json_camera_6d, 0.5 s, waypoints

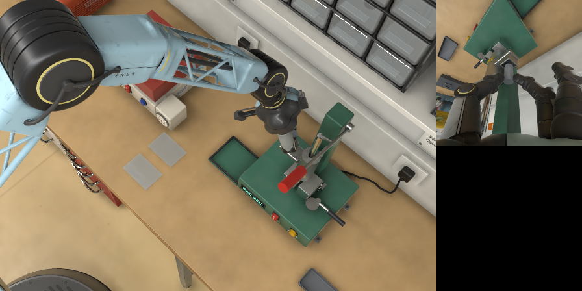R 181 -31 1268, 35 40 85, 0 -90 43, 16, tips 0 -22 175, 30 94 177, 0 17 178, -30 94 177. Camera 2230, 3 -42 -90
{"arm": {"position": [0.181, -0.031, 1.268], "rotation": [-0.938, 0.148, 0.314, 0.000, -0.905, 0.426], "gripper": 0.016, "thumb": [0.000, -0.022, 0.175], "index": [0.030, 0.094, 0.177], "middle": [0.000, 0.017, 0.178], "ring": [-0.030, 0.094, 0.177]}}

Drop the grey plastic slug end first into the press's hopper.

{"arm": {"position": [0.181, -0.026, 1.278], "rotation": [-0.939, 0.149, 0.311, -0.001, -0.903, 0.429], "gripper": 0.001, "thumb": [0.000, -0.019, 0.174], "index": [0.030, 0.094, 0.177], "middle": [0.000, 0.010, 0.175], "ring": [-0.030, 0.094, 0.177]}}
